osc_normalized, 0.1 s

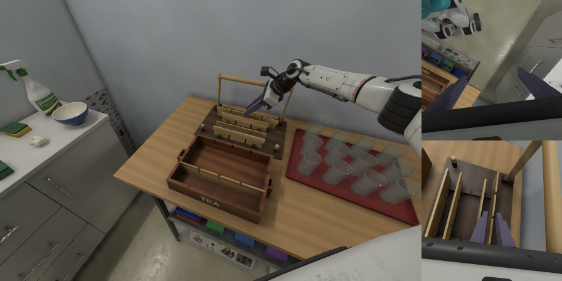R 688 -368 80, 45 32 -83, 76 -63 17, 20. L 337 330 322, 0 0 -100, 0 100 0, 128. Base. Head -17 46. Camera 147 -24 522, 67 -21 -72, -30 -96 0

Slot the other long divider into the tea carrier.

[0.005, -0.002, -0.039, 0.020, 0.026, 0.001, 0.68, 0.000, 0.000, 0.000, 0.000, 0.000, 0.000, -1.00, 0.000, 0.000, 0.000, 0.000, 0.000]
